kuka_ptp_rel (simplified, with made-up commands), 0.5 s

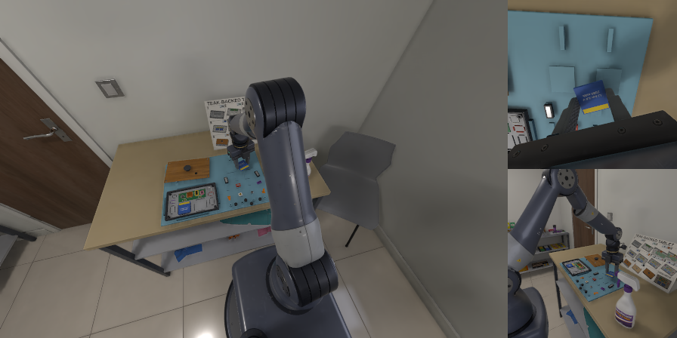R joints -6 44 80 0 56 -13, 552 54 54, 0 0 -100, 33 -94 0, 47. Torso joints 429. Base. Camera 15 135 676, 61 -16 -77, -25 -97 0

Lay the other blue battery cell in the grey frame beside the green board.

PTP_REL {A1 -7.28, A2 -3.33, A3 6.23, A4 -0.28, A5 -3.11, A6 -34.07}
GRIP(40.6)
